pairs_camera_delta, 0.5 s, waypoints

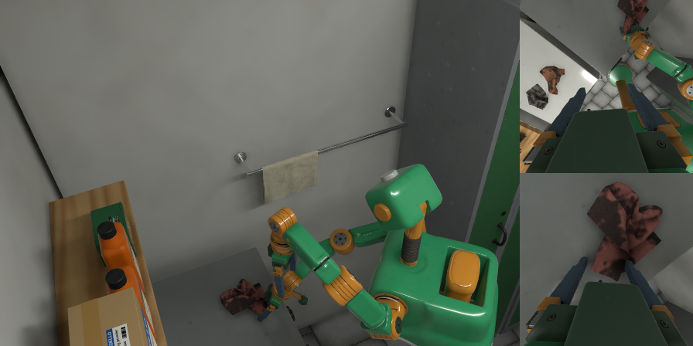R 16 478 1734, -37 60 71, 33 -63 70, 72. L 74 287 1320, 9 76 65, 40 -62 67, 80. Camera 2356, -9 -76 -65

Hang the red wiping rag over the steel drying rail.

R: position x=+1 y=+2 z=+2 rotation rx=+0.0 ry=+0.0 rz=+0.1 | L: position x=+0 y=+0 z=+0 rotation rx=+0.0 ry=+0.0 rz=+0.1
